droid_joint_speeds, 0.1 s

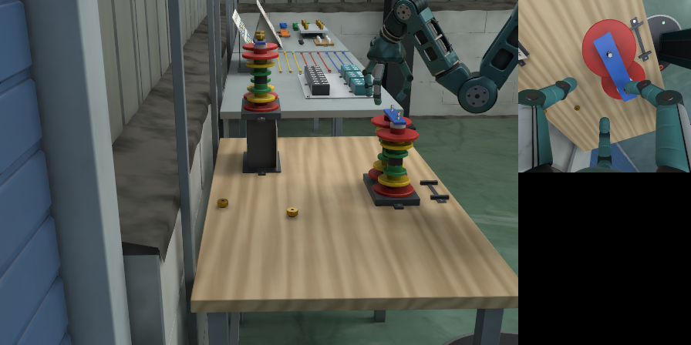R joints 4 19 127 -25 -110 -158, 446 -68 283, 1 0 -100, -74 67 -1, 81, tips 0 -55 153, 38 22 152, -41 23 153. Torso joints 751. Base. Camera 343 1542 650, 25 -90 -35, -96 -26 -1

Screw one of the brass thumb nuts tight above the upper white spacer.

[0.00, -0.04, 0.13, -0.01, -0.06, -0.03, 0.58, 0.000, 0.035, 0.000, -0.028, -0.016, 0.000, 0.034, -0.017, 0.000, 0.000, 0.236, 0.002, 0.24]
